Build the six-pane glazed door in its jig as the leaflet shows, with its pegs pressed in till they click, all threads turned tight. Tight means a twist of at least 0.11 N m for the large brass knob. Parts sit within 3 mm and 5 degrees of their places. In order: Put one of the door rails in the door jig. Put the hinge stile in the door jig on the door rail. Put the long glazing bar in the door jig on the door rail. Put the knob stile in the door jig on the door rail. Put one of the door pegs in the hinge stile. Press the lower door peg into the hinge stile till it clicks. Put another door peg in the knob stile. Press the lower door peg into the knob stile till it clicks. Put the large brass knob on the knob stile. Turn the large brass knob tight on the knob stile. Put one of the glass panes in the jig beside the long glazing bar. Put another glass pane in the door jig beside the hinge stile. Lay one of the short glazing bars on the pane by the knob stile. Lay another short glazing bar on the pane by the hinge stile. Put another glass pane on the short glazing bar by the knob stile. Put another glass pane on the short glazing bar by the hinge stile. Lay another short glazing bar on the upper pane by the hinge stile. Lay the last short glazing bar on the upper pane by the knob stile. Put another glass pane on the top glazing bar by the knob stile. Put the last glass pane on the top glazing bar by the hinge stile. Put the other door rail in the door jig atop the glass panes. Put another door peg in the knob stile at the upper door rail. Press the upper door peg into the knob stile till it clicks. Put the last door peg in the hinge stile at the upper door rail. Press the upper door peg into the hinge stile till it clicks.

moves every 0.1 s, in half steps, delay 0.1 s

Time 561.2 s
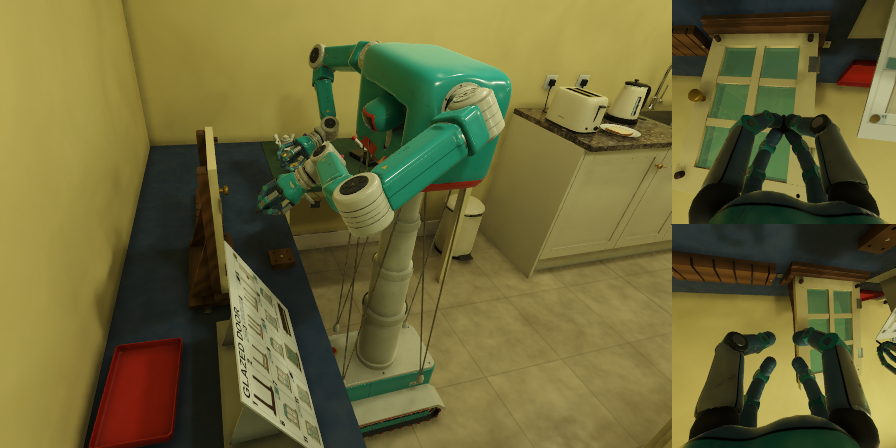C533 R466649570426544449512433426030t500478623i522500623m500522623r478500623e497578650 L465636474422562494555563444009t500511623i511500623m500488623r489500623e523593408

L479430475489492536500e495482494
L483436480487490536500t500494497i491500494m499509495e493490502
L484444483487490536500e492494506
L483454486487492536500
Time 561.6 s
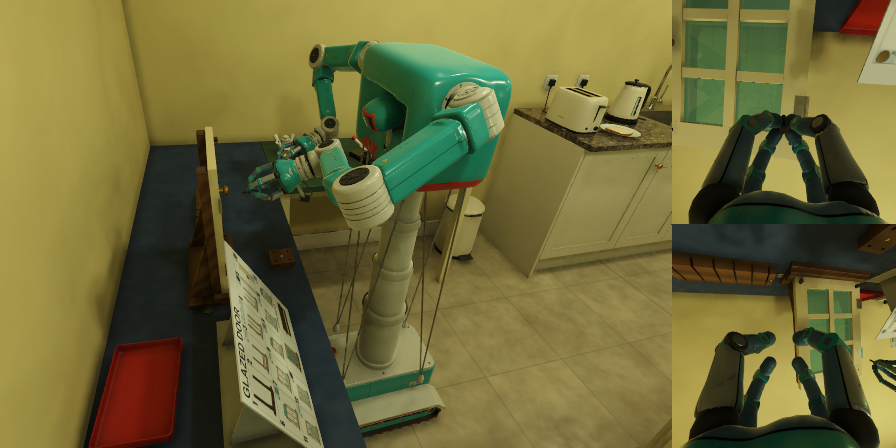C533 R466649570426544449512433426030t500478623i522500623m500522623r478500623e497578650 L459619468408535484538571441009t500511623i511500623m500488623r489500623e522588407

L481464488486490533500
L480476492484490531500
L479486494485492527500
L483494495490494520500
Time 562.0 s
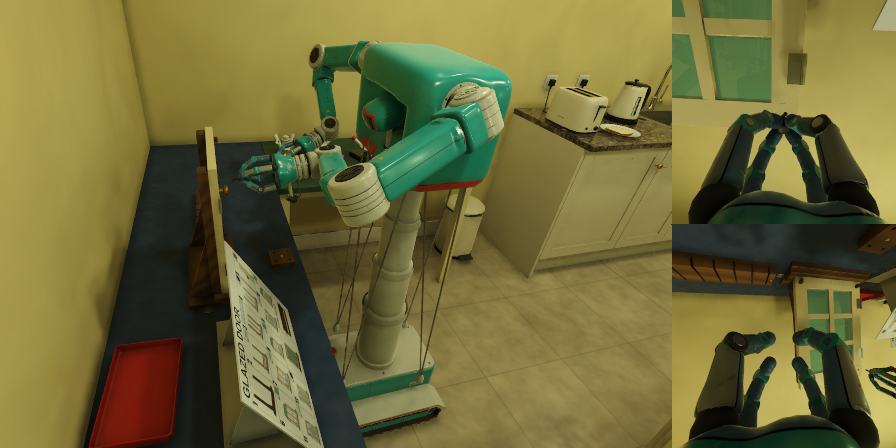C533 R466649570426544449512433426030t500478623i522500623m500522623r478500623e497578650 L454612465404510475525572435009t500511623i511500622m500488623r489500623e520589411

L489498496492496512500
L494500498496498507500
L498498499
hold
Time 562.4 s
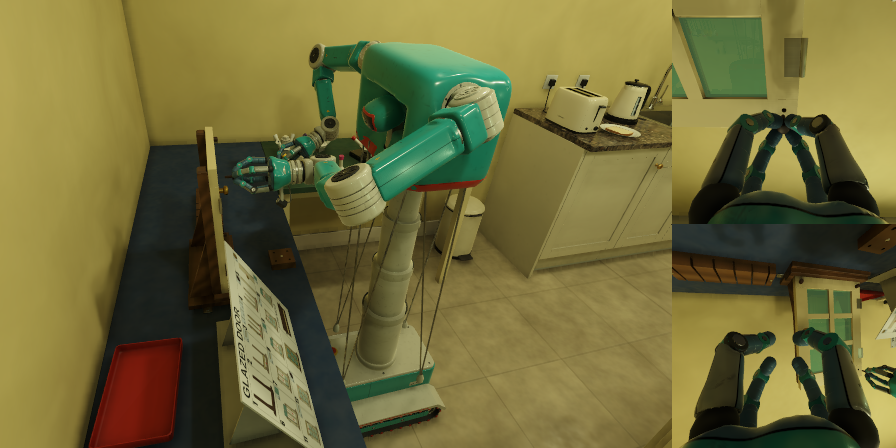C533 R466649570426544449512433426030t500478623i522500623m500522623r478500623e497578650 L452612464404501472520571433009t500511623i511500622m500488623r489500623e519591412

hold
Li491501496m499509496
hold
hold
L497496497
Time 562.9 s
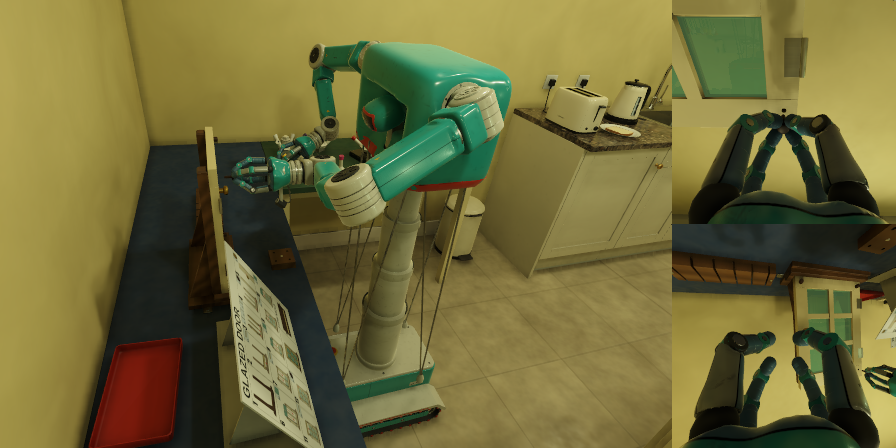C533 R466649570426544449512433426030t500478623i522500623m500522623r478500623e497578650 L452612464404501472520571433009t500511623i511500622m500488623r489500623e519591412

L491496495t500493497m499510495r511501494
L487496494e496492501
L489498495i490501495m499511495r511501494e495492503
L494498498i490501495m499511495r511501494
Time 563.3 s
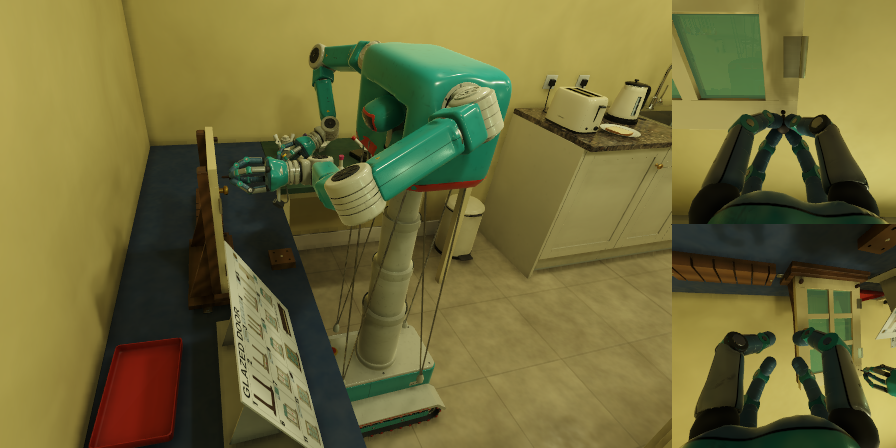C533 R466649570426544449512433426030t500478623i522500623m500522623r478500623e497578650 L449611463404501472520571433009t500511623i512500622m500488623r489500623e519589412

Lm499511495
Lt500492496i489501495m499511495r512501494
Li489501494m499511494
Li489501494m499512494r512501493
Li489501494m499512494
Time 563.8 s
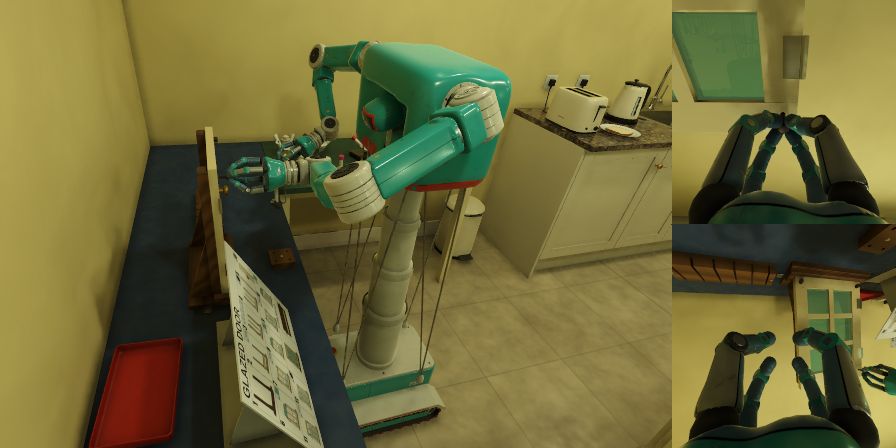C533 R466649570426544449512433426030t500478623i522500623m500522623r478500623e497578650 L449612463404501472520571433008t500511623i511500623m500488623r489500623e519589412

Lm499512494r513501493
Li488501494m499512494r513501493
L500498500t500491495i488501493m499513493r513501493
L496496499i488501493m499513493
L494496498m499513493
L492496498
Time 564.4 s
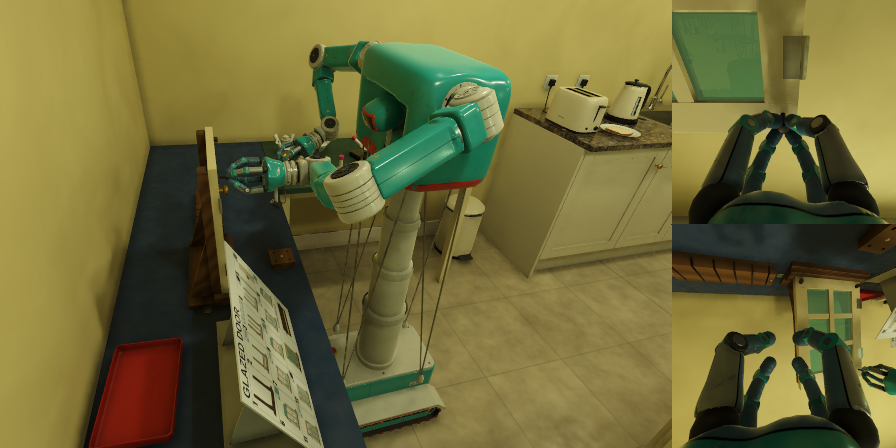C533 R466649570426544449512433426030t500478623i522500623m500522623r478500623e497578650 L448612463404501472520571433008t500510623i511500622m500488623r489500623e519589412

L492496498
L494496498
L494498498
hold
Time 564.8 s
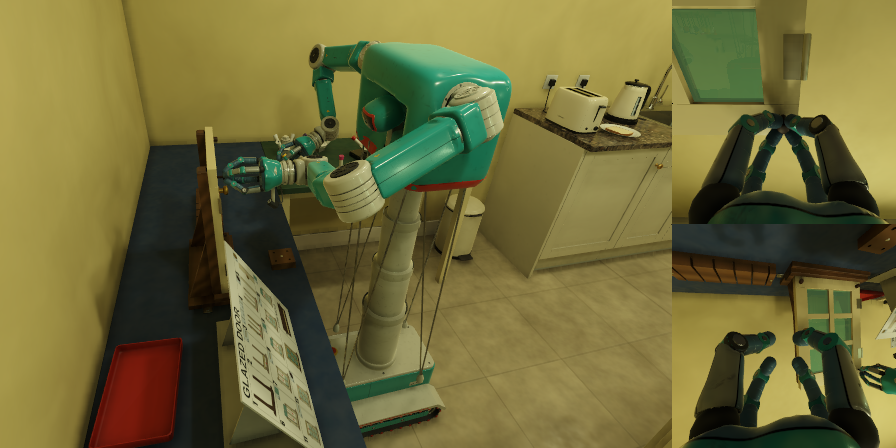C533 R466649570426544449512433426030t500478623i522500623m500522623r478500623e497578650 L447611463404501472520571433008t500510623i511500622m500489623r489500623e518589412

hold
Lm499513493r514501492
Lm499513493r514501492
Lm499513493r514501492
L508496502m499513493
L515496505m499513493
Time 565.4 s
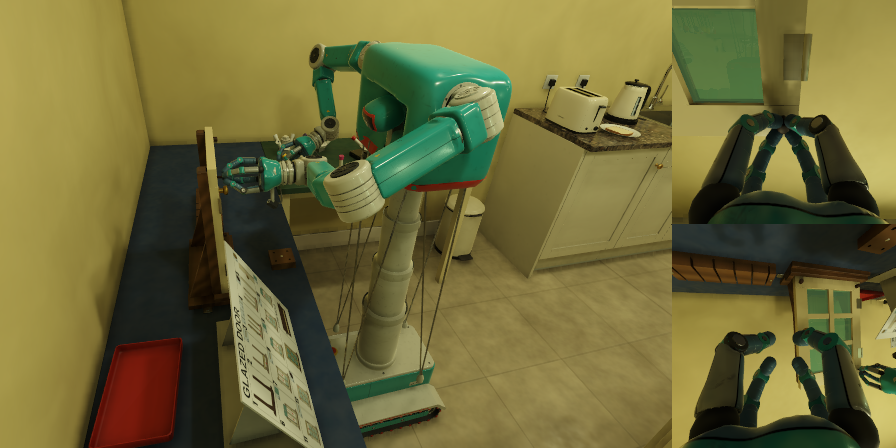C533 R467649570426544449512433426030t500478623i522500623m500522623r478500623e497578650 L446611463404501472520571433008t500510623i511500622m500489623r489500623e519589412

L522498505m499513493
L522498505m499513493
L513498504i488501494m499513493
Li488501494m499513493
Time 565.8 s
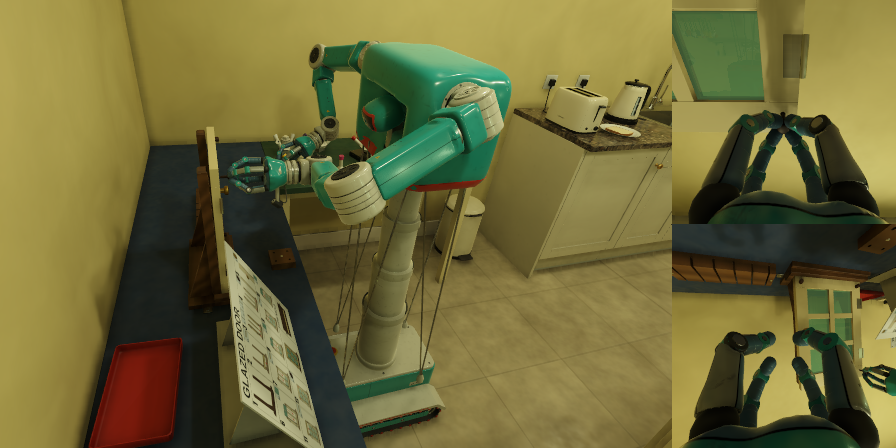C533 R467649570426544449512433426030t500478623i522500623m500522623r478500623e497578650 L450611464404501472520571433008t500510623i511500622m500489623r489500623e519590412

Li488501494m499513493
L502498501i488501493m499513493
Li488501493m499513493
Li488501493m499513493
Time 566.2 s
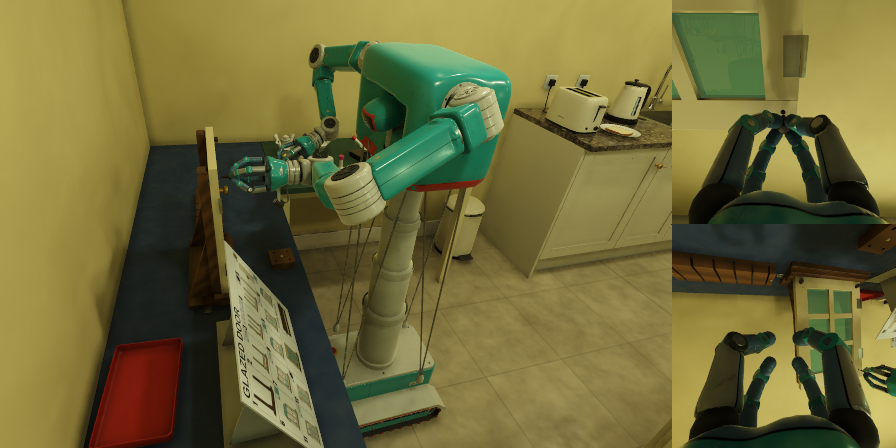C533 R466649570426544449512433426030t500478623i522500623m500522623r478500623e497578650 L450611464404501472520571433008t500510623i511500622m500489623r489500623e519590412

Li488501494m499513493r513501493
Li488501494m499513493r513501493
Li488501494m499513493r514501493
Li488501493m499513493r514501492
L505496504499498497500i488501493m499513493r514501492
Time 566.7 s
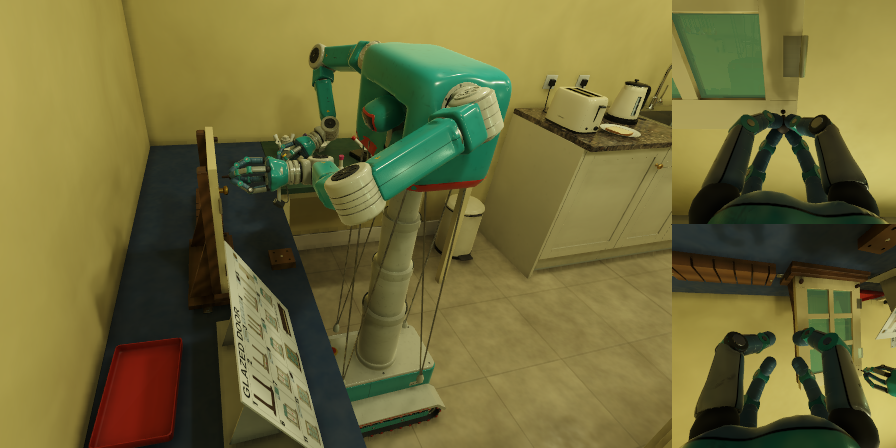C533 R466649570426544449512433426030t500478623i522500623m500522623r478500623e497578650 L450611464404501472520571433008t500510623i511500623m500489623r489500623e519590412

L508498509496498492500i488501493m499513493r514501492
L509504513494500486500m499513493r514501492
L512510516493502477500m499513493r513501492e491488508
L518518522490502470500m499513493r513501492e488490513
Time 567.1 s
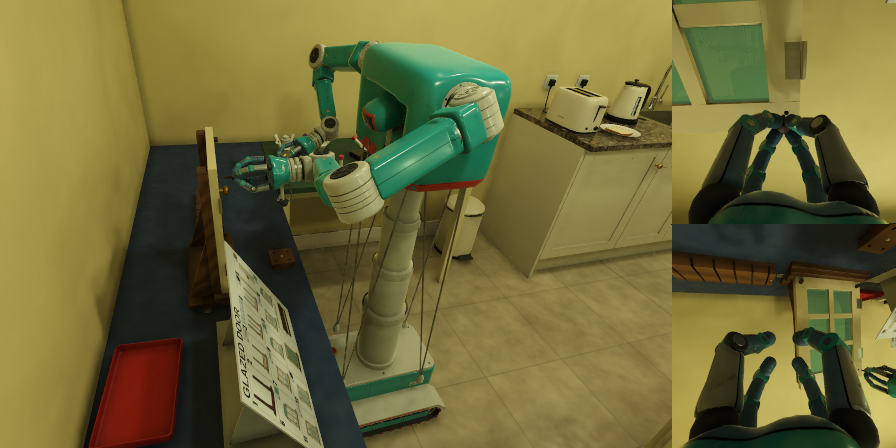C533 R466649570426544449512433426030t500478623i522500623m500522623r478500623e497578650 L452613466405510472528566430008t500510623i511500622m500489623r489500623e518589413

L522526530487502467500i488501494m498513493e485494521
L524536537488504465500i488501494m498513493r513501493
L526538537488506465500i488501494m498513493r513501493
L528544538488506465500m498513493r513501493
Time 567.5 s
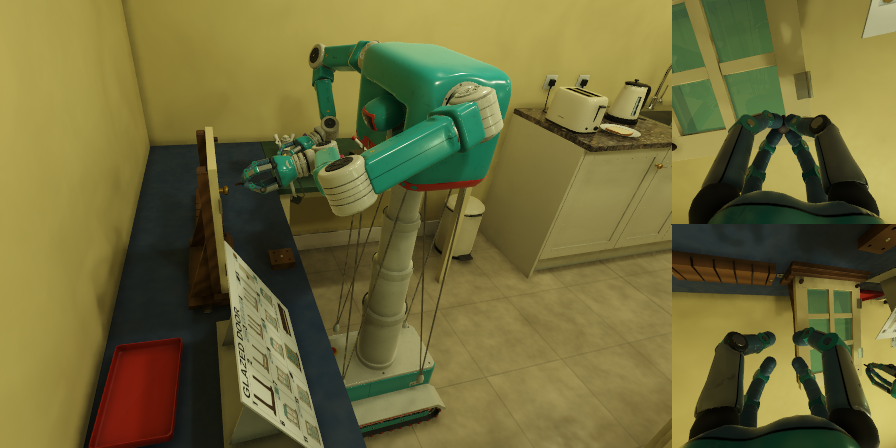C533 R466649570426544449512433426030t500478623i522500623m500522623r478500623e497578650 L457621473409532473540550423008t500510623i511500623m500489623r489500623e515589418

L526546537490506465500i488501493m498513493r513501493
L526552539490508464500i488501493m498513493r513501493
L527554540492510464500i488501493m498513493r513501493
L527554535492512466500i488501494m498513493r513501493e494512527
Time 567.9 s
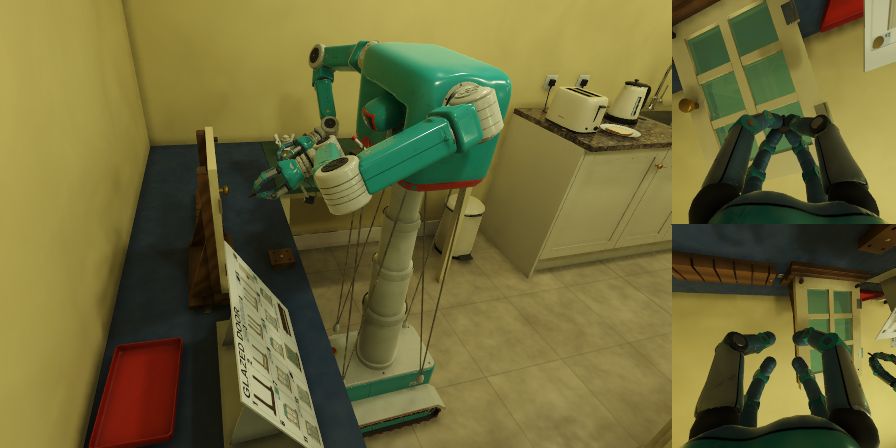C533 R466649570426544449512433426030t500478623i522500623m500522623r478500623e497578650 L463633482419553475547532418008t500510623i511500622m500489623r489500623e514593425

L525556533492514466500i488501494m498513493r513501493e494510525
L525558533492514466500i488501494m498513493r513501493e497512524
L526560531494514467500m498513493r513501493e501516525
L525562529494514467500i488501493m498513493r513501493
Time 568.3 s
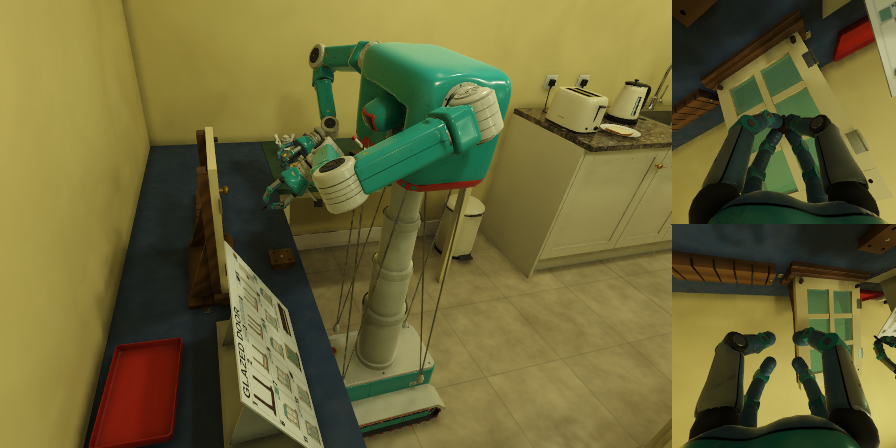C533 R466649570426544449512433426030t500478623i522500623m500522623r478500623e497578650 L469647489432570479544516411008t500510623i511500623m500489623r489500623e513595430

L523564526496516465500i488501493m498513493r513501493
L522564524496516465500i488501493m498513493r513501493
L521564521495516467500i488501494m498513493r513501493
L521564519497518468500i488501494m498513493r513501493
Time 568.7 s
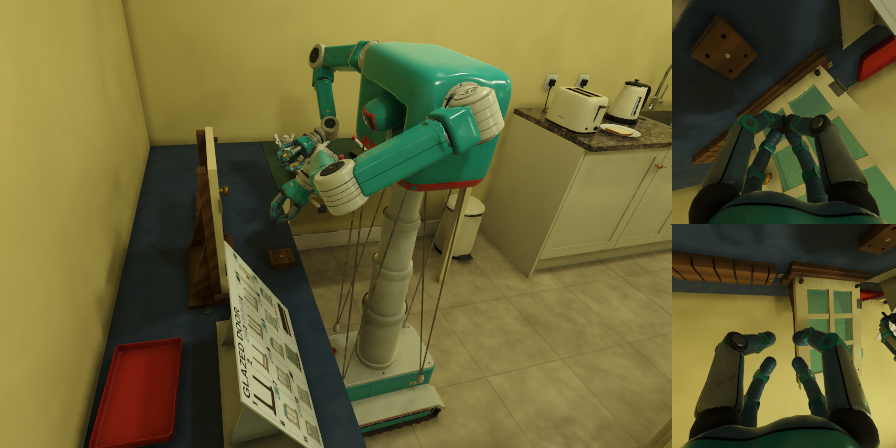C533 R466649570426544449512433426030t500478623i522500623m500522623r478500623e497578650 L473660494447583482537504407008t500510623i511500622m500489623r489500623e514598433

L519564519500518466500i488501494m498513493r513501493
L519562514500518466500i488501493m498513493r513501493
L517562514499518468500i488501493m498513493r513501493
L514560510501520469500i488501493m498513493r513501493
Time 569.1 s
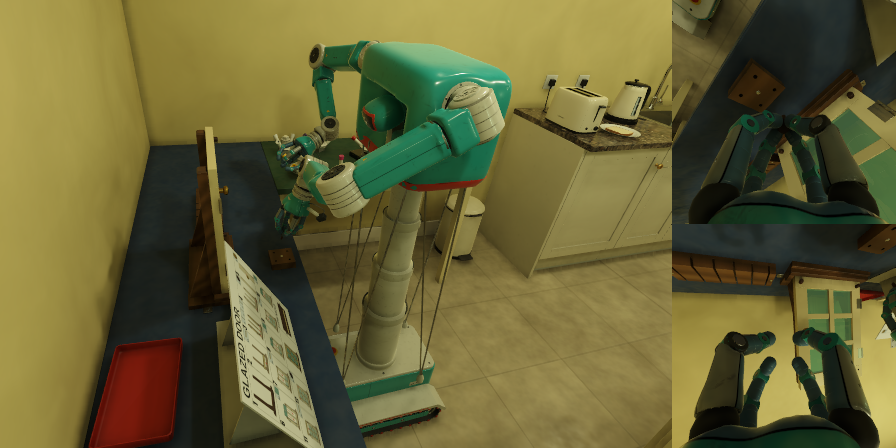C533 R466649570426544449512433426030t500478623i522500623m500522623r478500623e497578650 L477674497467593487524495403008t500510623i511500623m500489623r489500623e515602438

L512554510504520468500i488501494m498513493r513501493
L509546505503518470500i488501494m498513493r513501493
L507538504504514474500i488501494m498513493r513501493
L503528503503510482500i488501493m498513493r513501493
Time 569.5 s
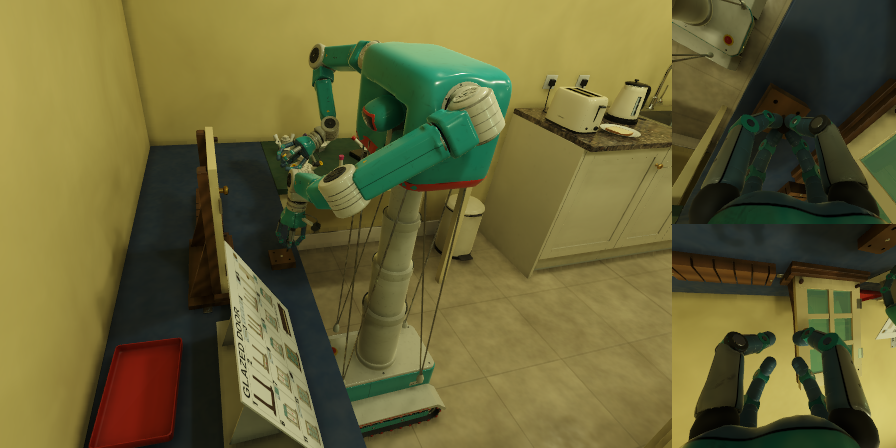C533 R466649570426544449512433426030t500478623i522500623m500522623r478500623e497578650 L480687499490599493508494400008t500510623i511500623m500489623r489500623e516606444

L502518501502508488500i488501493m498513493r513501493
L500508500i488501493m498513493r513501493
L500502500501502498500i488501494m498513493r513501493
Li488501494m498513493r513501493
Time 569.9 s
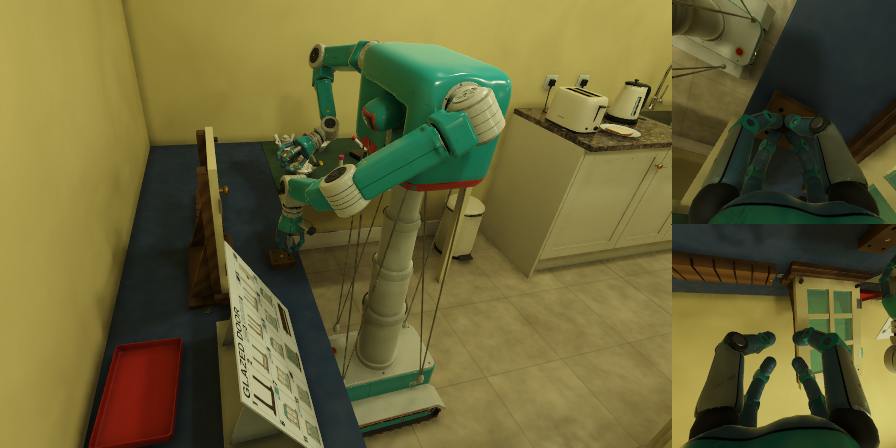C533 R466649570426544449512433426030t500478623i522500623m500522623r478500623e497578650 L480690500495600494503494400008t500510623i511500623m500489623r489500623e517607446

Li488501494m498513493r513501493
Li488501493m498513493r513501493
Li488501493m498513493r513501493
Li488501493m498513493r513501493
Li488501494m498513493r513501493
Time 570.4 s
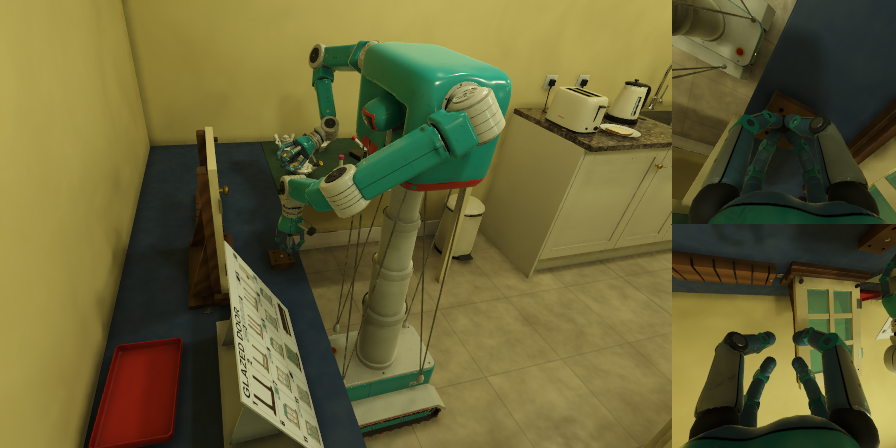C533 R466649570426544449512433426030t500478623i522500623m500522623r478500623e497578650 L480690500495600494503494400008t500510623i511500623m500489623r489500623e517607446

Li488501494m498513493r513501493
L502502501497500497500i488501494m498513493r513501493
L502508501494500492500i488501493m498513493r513501493
L500514500493500489500i488501493m498513493r513501493
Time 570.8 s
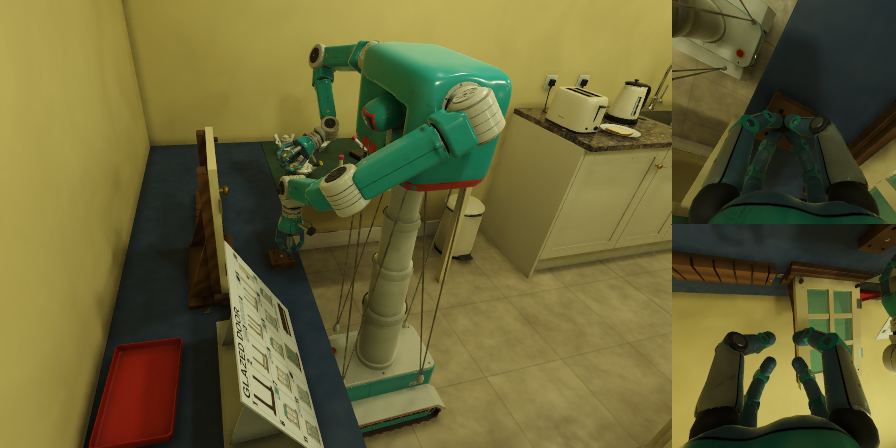C533 R466649570426544449512433426030t500478623i522500623m500522623r478500623e497578650 L480691499498600492503492400008t500510623i511500623m500489623r489500623e517607449

L500518500493498489500i488501493m498513493r513501493
L502516501493498489500i488501493m498513493r513501493
L502514501494500492500i488501494m498513493r513501493
L503516499495500494500i488501494m498513493r513501493
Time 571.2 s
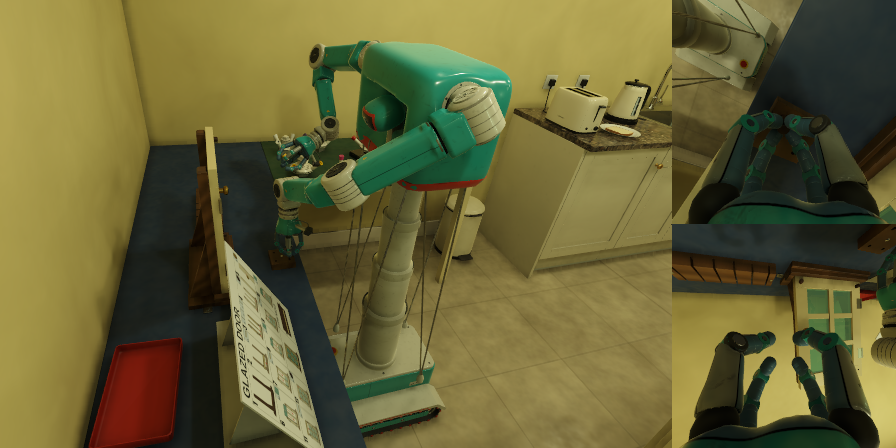C533 R467649570426544449512433426030t500478623i522500623m500522623r478500623e497578650 L480694500505599488503488401008t500510623i511500622m500489623r489500623e517608455

L503518497i489501494m498513493r513501493
L504518493
hold
hold
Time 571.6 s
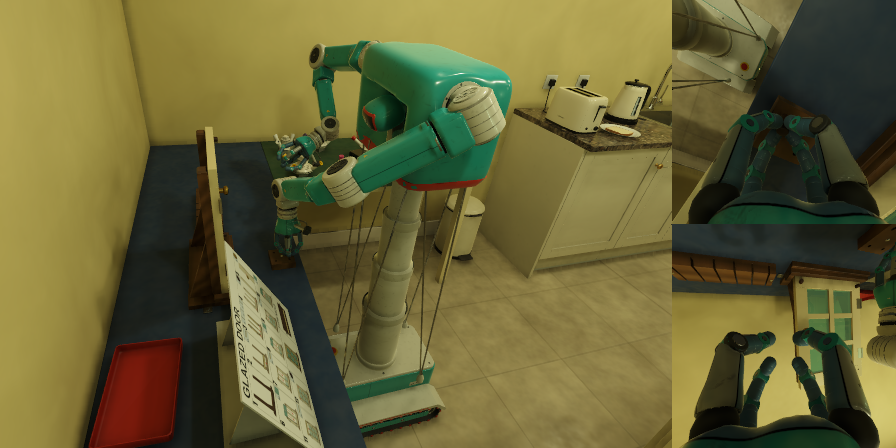C533 R467649570426544449512433426030t500478623i522500623m500522623r478500623e497578650 L480695501506599487503487401008t500509622i511500622m500487623r489500623e518608459

hold
L504508493
L504500495
L504494495
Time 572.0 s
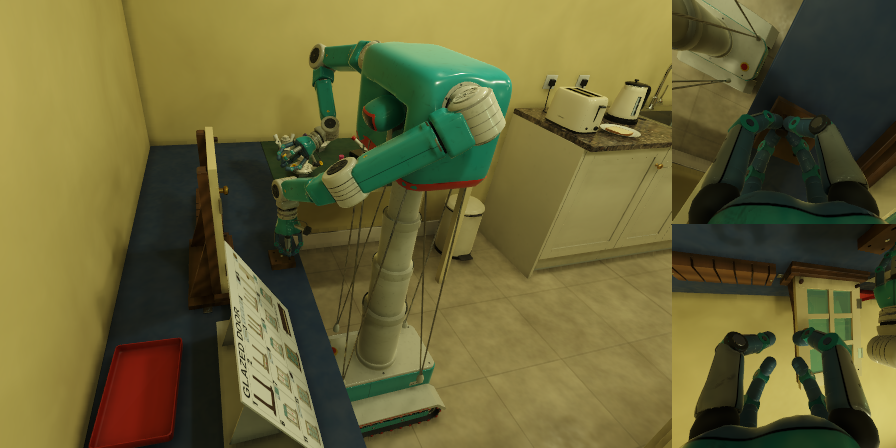C533 R467649570426544449512433426030t500478623i522500623m500522623r478500623e497578650 L480695500506599486503486401008t500508622i511500622m500486624r489500623e518608458

L503488497
L501484498
L500482500e491488489
hold
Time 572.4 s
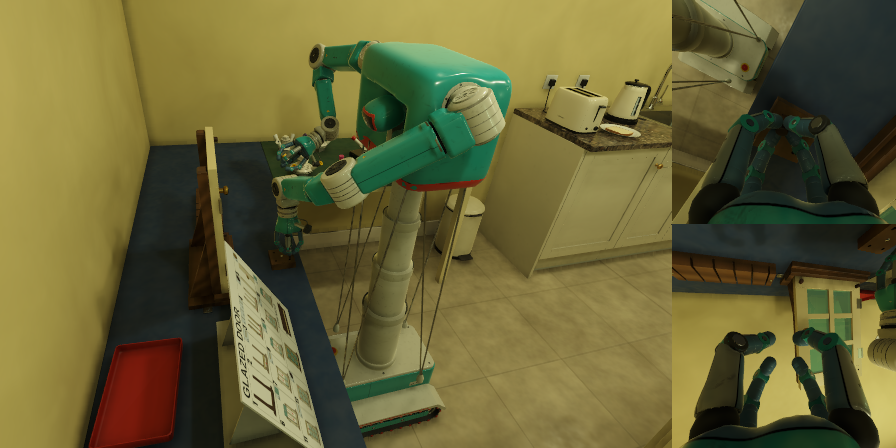C533 R466649570426544449512433426030t500478623i522500623m500522623r478500623e497578650 L480693500506599487503486401008t500509622i511500622m500487624r489500623e517608457

L500494500
L502496501
hold
hold
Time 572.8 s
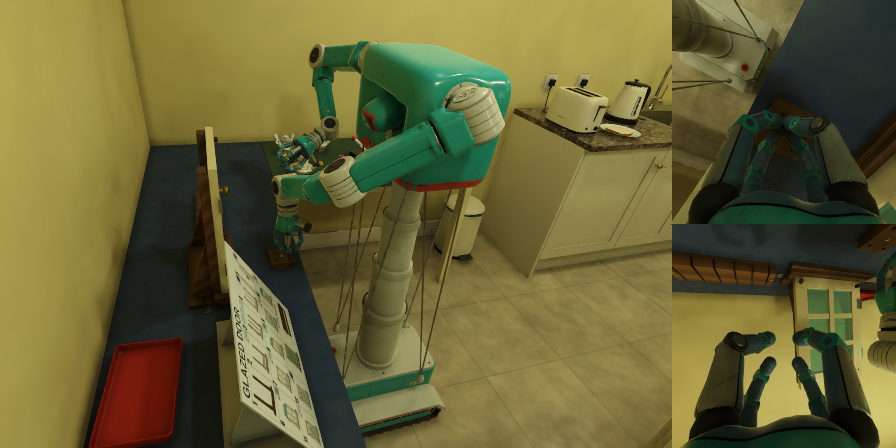C533 R466649570426544449512433426030t500478623i522500623m500522623r478500623e497578650 L480692500506599486503486401008t500509622i511500622m500487624r489500623e516606456

hold
L501498498506500502500
L503500499513500504500i488500494m500516492
L503502497522500505500
L502502494527500506500
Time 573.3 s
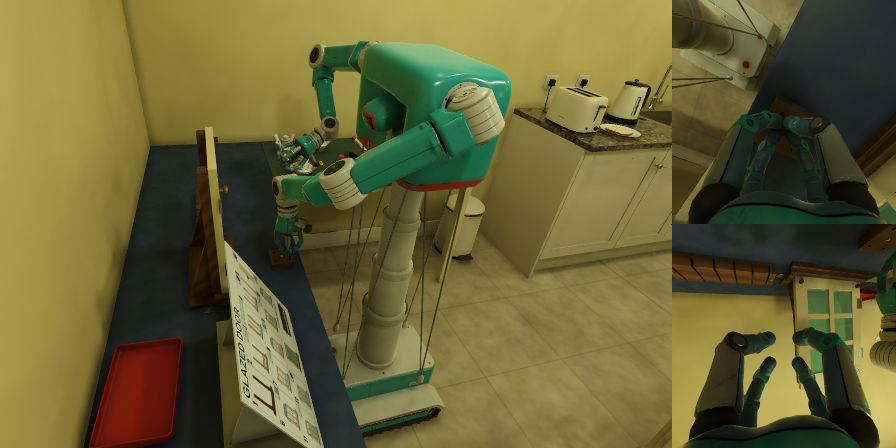C533 R466649570426544449512433426030t500478623i522500623m500522623r478500623e497578650 L480692500505599491503491400008t500509622i511500622m500487624r489500623e516607452

L502502494529500507500
L504502495529500507500
L503500497524500505500
L501500496516500503500
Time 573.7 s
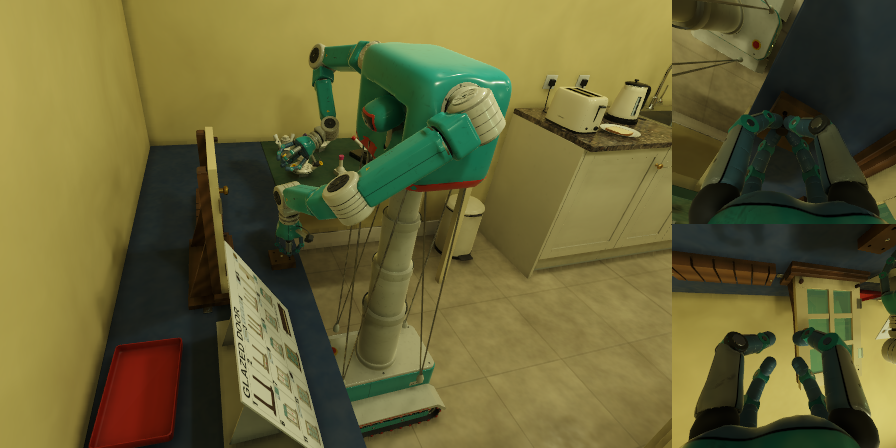C533 R466649570426544449512433426030t500478623i522500623m500522623r478500623e497578650 L480693499500599514503514401008t500509622i511500622m500487624r489500623e520610438

L501498498508500502500
L502498501504500501500
hold
hold
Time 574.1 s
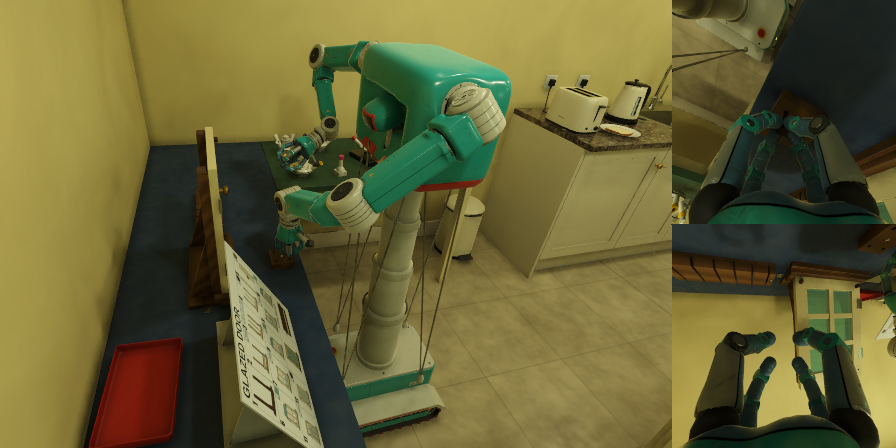C533 R466649570426544449512433426030t500478623i522500623m500522623r478500623e497578650 L480693499499598520503520402008t500509622i511500622m500487624r489500623e521611436

hold
L500502500
L500506500498500499500t500492496i487500493
L502508501
L502508501
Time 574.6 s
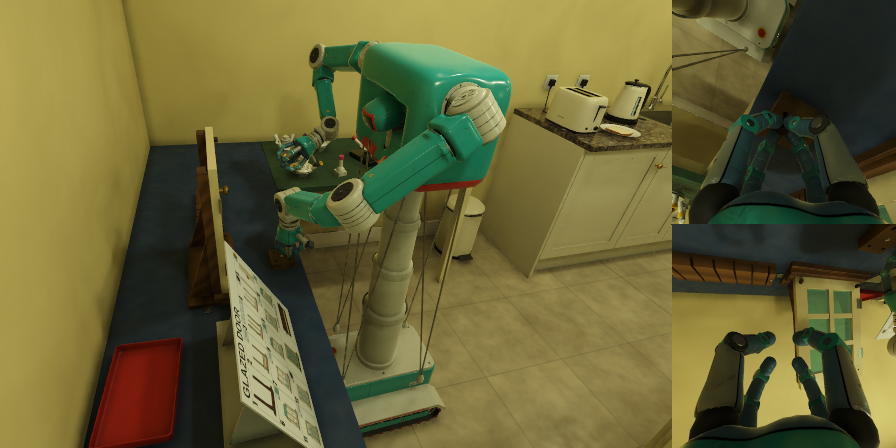C533 R466649570426544449512433426030t500478623i522500623m500522623r478500623e497578650 L480694499499598519503519402008t500509622i511500622m500487624r489500623e521611437

L500510500
L502510501
hold
hold
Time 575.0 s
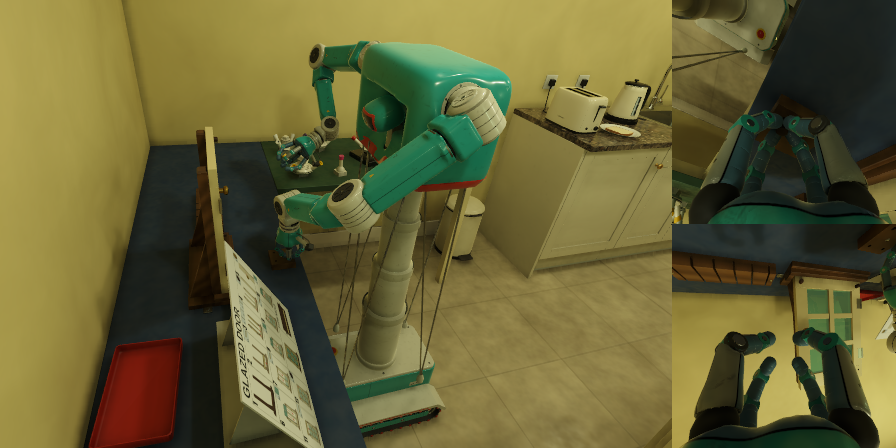C533 R466649570426544449512433426030t500478623i522500623m500522623r478500623e497578650 L480696499499598519503519402008t500509622i511500622m500487624r489500623e522612438

hold
Lt500496498i493500497m500508497r507500497
Lt500499500i499500500m500501500r501500500
Lt500502500i501500500m500499500r499500500
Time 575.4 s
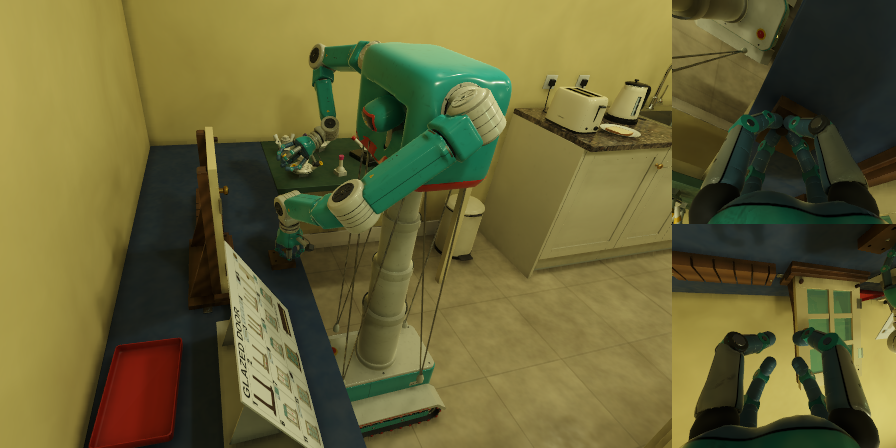C533 R466649570426544449512433426030t500478623i522500623m500522623r478500623e497578650 L480696499499598519503519402009t500509622i511500623m500486624r489500623e522612438

Lt500503500i503500500m500498500r497500500
Lt500504499i504500499m500497499r496500499
Lt500506500i506500499m500495499r495500499
L500498500t500506501i504500500m500497499
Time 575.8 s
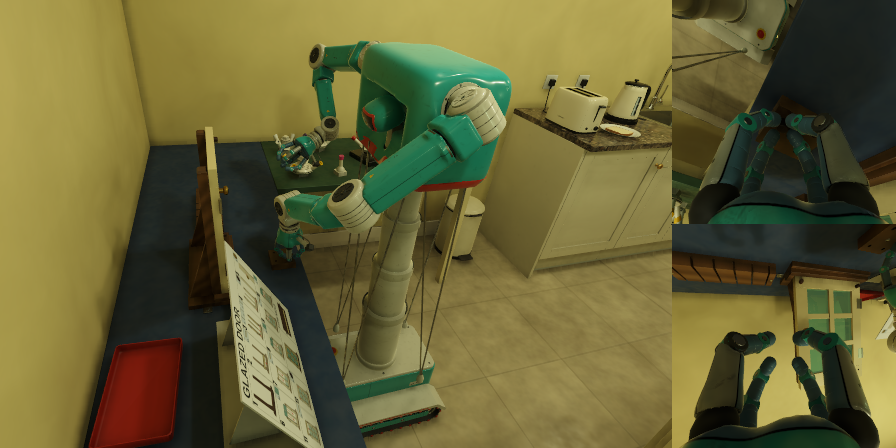C533 R466649570426544449512433426030t500478623i522500623m500522623r478500623e497578650 L480696499499598519503519402017t500513622i515500622m500483624r485500623e522612438

hold
L500492500i501500501r498500501
L502482501
L499474502496500499500t500501500
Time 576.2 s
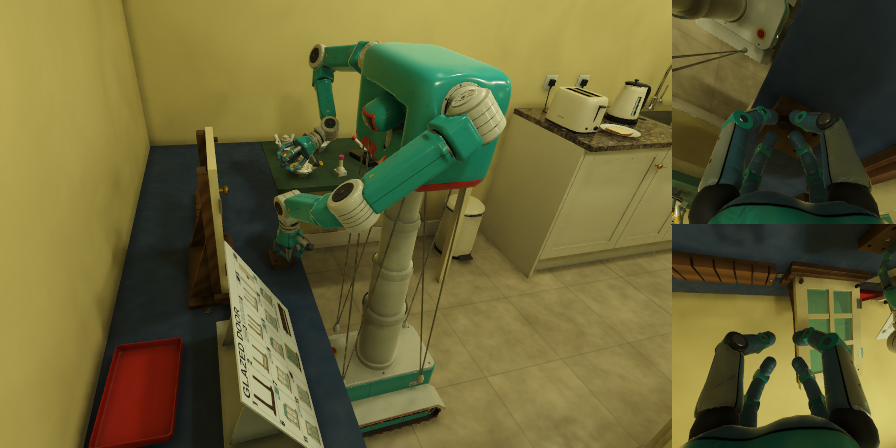C533 R466649570426544449512433426030t500478623i522500623m500522623r478500623e497578650 L480695499499598519503519402022t500517623i518500623m500481623r482500623e522612438

L496474505490500499500
L495474511484500499500
L492472512481500500500
L493474510482500499500m500501500
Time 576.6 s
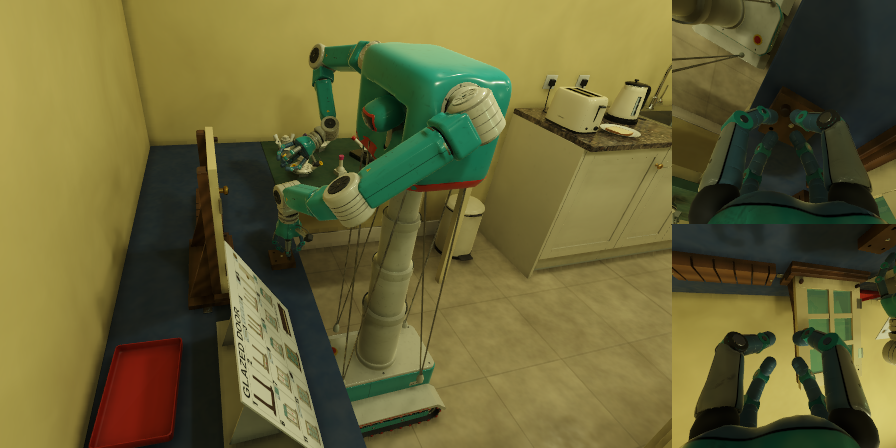C533 R466649570426544449512433426030t500478623i522500623m500522623r478500623e497578650 L479690500500599510503510401023t500518623i518500623m500481623r482500623e519609440

L495480509485500500500
L498488506492500500500
L499494502
L502496501498500499500
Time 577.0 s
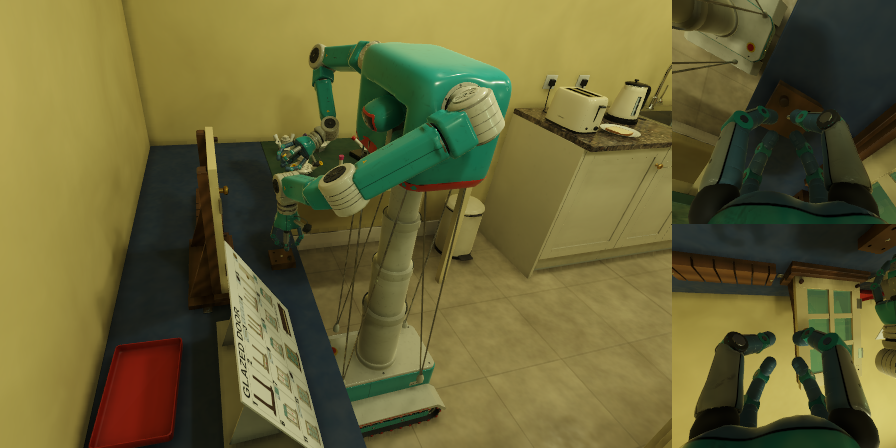C533 R466649570426544449512433426030t500478623i522500623m500522623r478500623e497578650 L478687501500600502503502400022t500518623i518500623m500482623r482500623e516606446

hold
hold
hold
L504494499502500501500
L505492497
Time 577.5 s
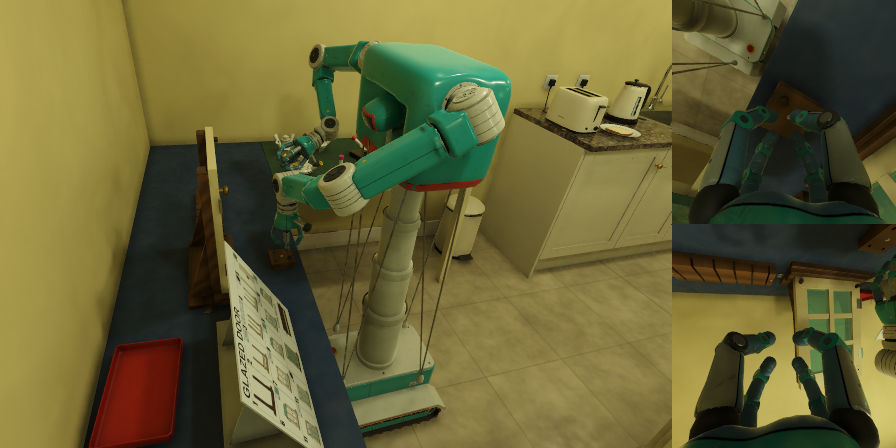C533 R466649570426544449512433426030t500478623i522500623m500522623r478500623e497578650 L478687501500600501503501400022t500518623i518500623m500482623r482500623e516606446

L502498501500502500500
L499504504
L499502504498500499500
L499500502
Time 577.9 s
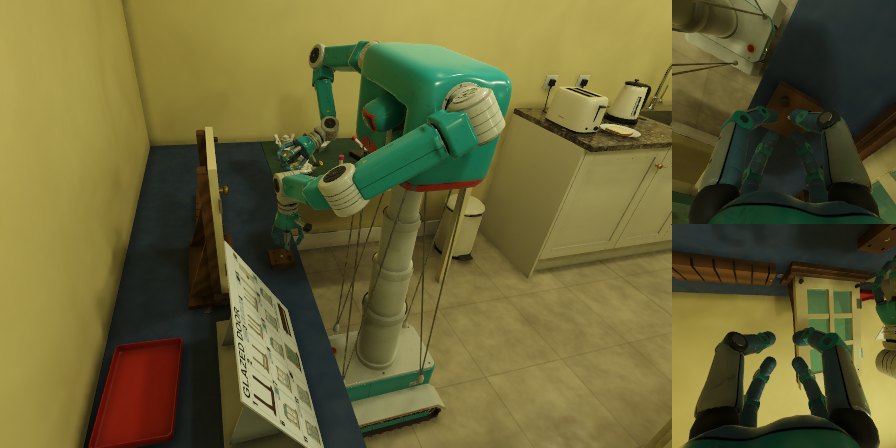C533 R466649570426544449512433426030t500478623i522500623m500522623r478500623e497578650 L478687502500600501502501400022t500518623i518500623m500482623r482500623e516606446

hold
hold
hold
L506508494
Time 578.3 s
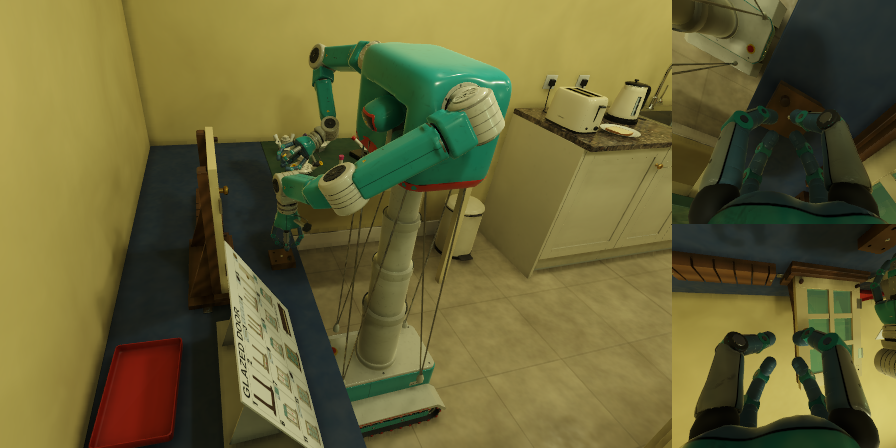C533 R466649570426544449512433426030t500478623i522500623m500522623r478500623e497578650 L478687502500600501503501400022t500518623i518500623m500482623r482500623e516606446

L512520487
L512528487
L506532494
L503530499
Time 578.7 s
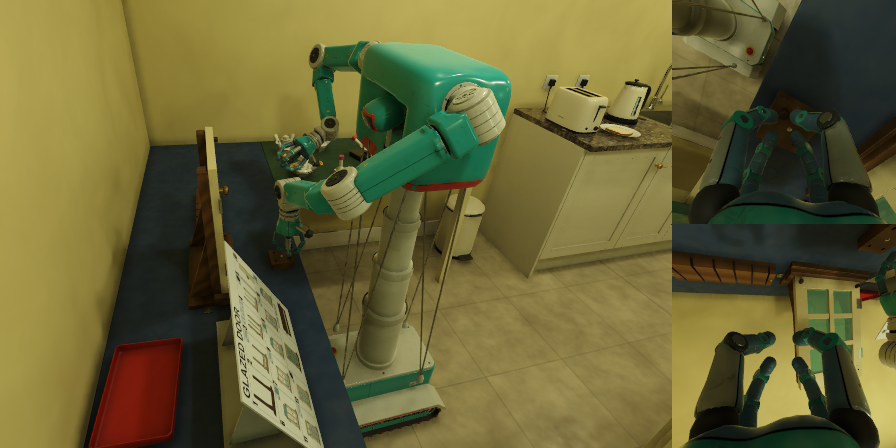C533 R466649570426544449512433426030t500478623i522500623m500522623r478500623e497578650 L480693500500600501503501400022t500518623i518500623m500482623r482500623e518609446

L504526499
L503514499
hold
hold
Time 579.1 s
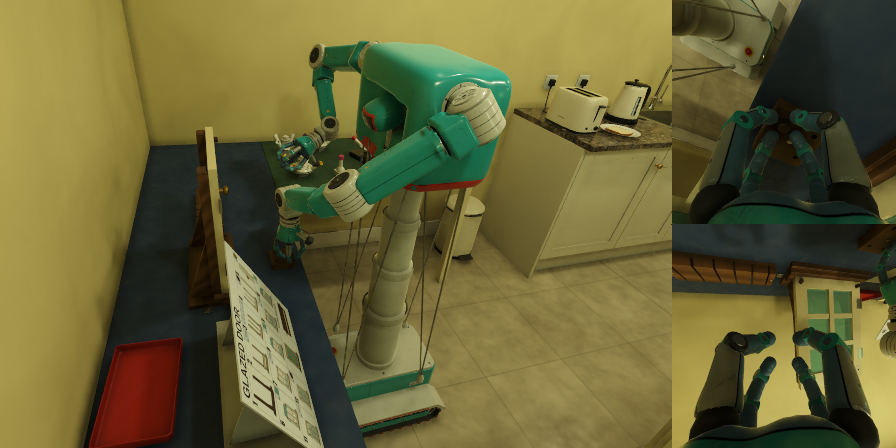C533 R466649570426544449512433426030t500478623i522500623m500522623r478500623e497578650 L480697499500600501503501400022t500518623i518500623m500482623r482500623e519611448

Lt500496500i496500500m500504500r505500500
Lt500495500i495500500m500505500
Lt500495500i495500500m500505500r506500500
Lt500495500i495500500m500505500r506500500
Lt500495500i495500500m500505500r506500500
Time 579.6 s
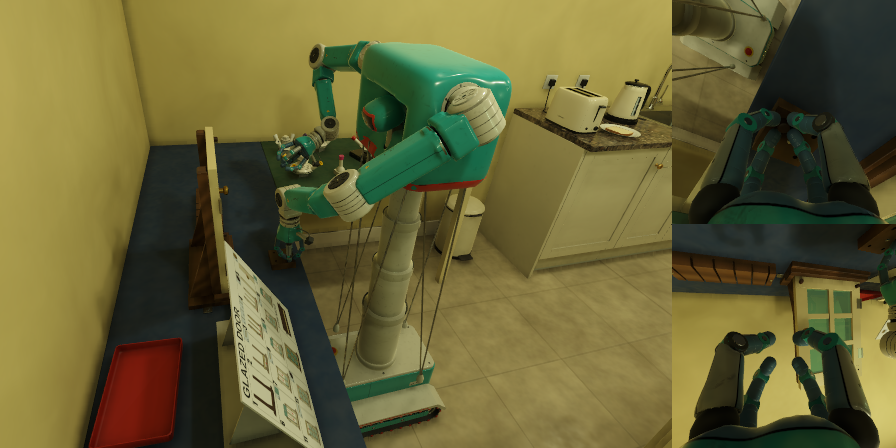C533 R466649570426544449512433426030t500478623i522500623m500522623r478500623e497578650 L480697499500600501503501400012t500513623i513500623m500487623r487500624e519611448

Lt500495500i495500500m500506500r506500500
Lt500498499i496500498m500504498r505500498
Lt500495496i491500494m500509494r509500494
Lt500491494i486500491m500514491r514500490
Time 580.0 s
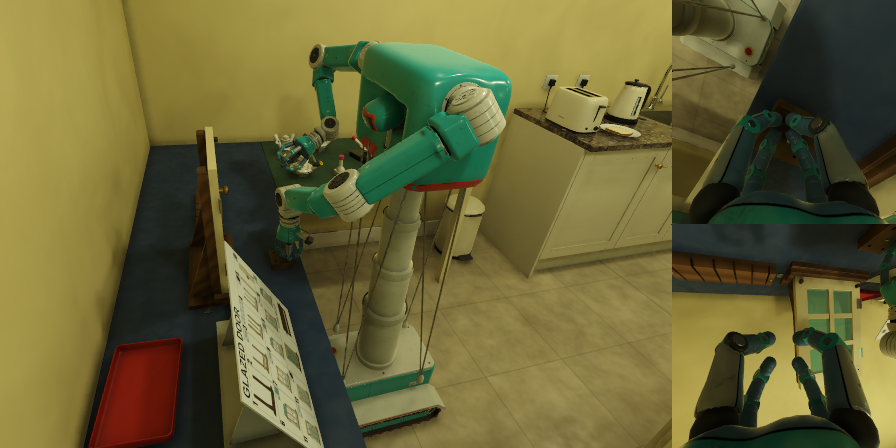C533 R466649570426544449512433426030t500478623i522500623m500522623r478500623e497578650 L480697499500600501503501400010t500512624i512500624m500488624r489500624e519611448

Lr514500491
L502494501i487500493e494492500
L501480503r513500493
L499464502
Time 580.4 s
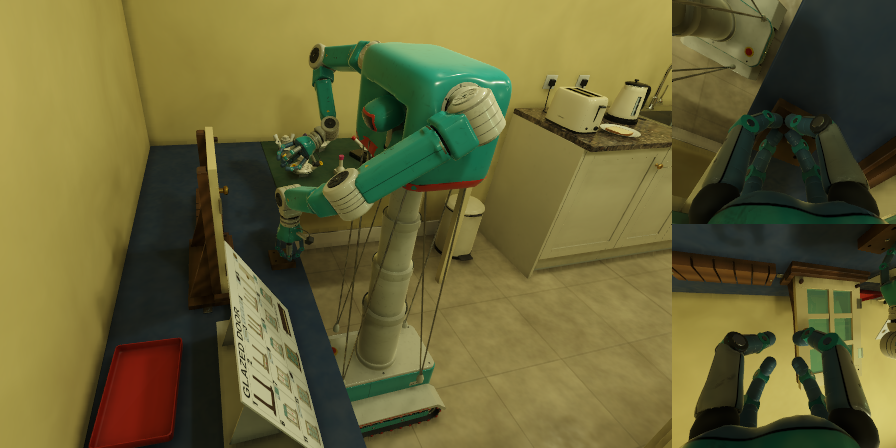C533 R466649570426544449512433426030t500478623i522500623m500522623r478500623e497578650 L480696499500600501503501400008t500511623i511500623m500489623r489500623e518609447

L500458500
L500460500
L502474501
hold
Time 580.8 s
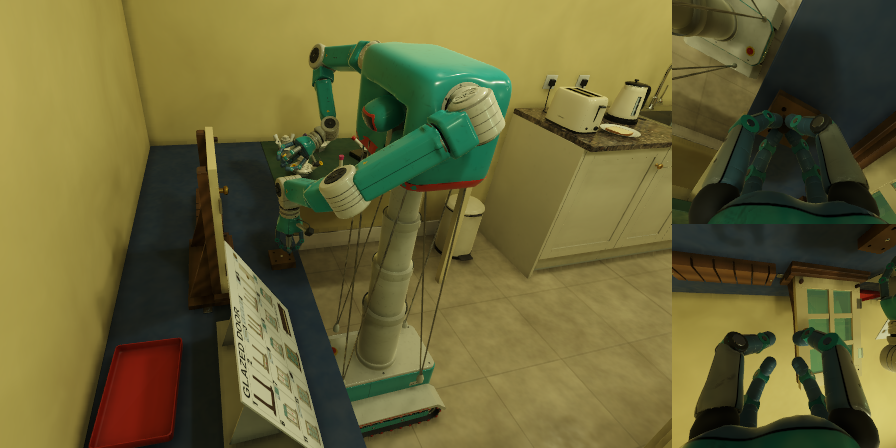C533 R466649570426544449512433426030t500478623i522500623m500522623r478500623e497578650 L480689500500600501503501400008t500511623i511500623m500489623r489500623e517607444

hold
hold
L501490498499498504500
L499478497501498511500
L496464492502496520500
